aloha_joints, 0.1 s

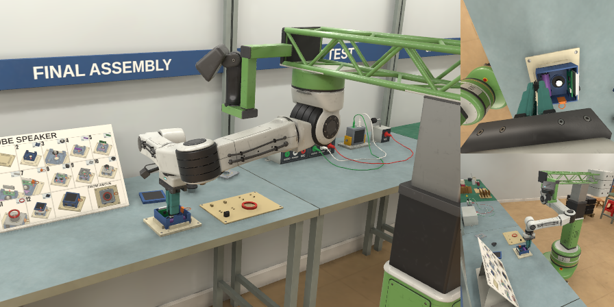R joints -95 84 100 107 -81 -83 78, 646 274 77, 0 0 -100, 100 -1 0, 10. Torso joints 376. Base. Camera -605 937 732, 78 -55 -31, -57 -82 3
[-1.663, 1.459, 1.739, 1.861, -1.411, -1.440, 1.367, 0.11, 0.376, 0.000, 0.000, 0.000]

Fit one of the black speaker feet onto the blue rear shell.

[-1.663, 1.452, 1.745, 1.858, -1.402, -1.436, 1.366, 0.07, 0.376, 0.000, 0.000, 0.000]
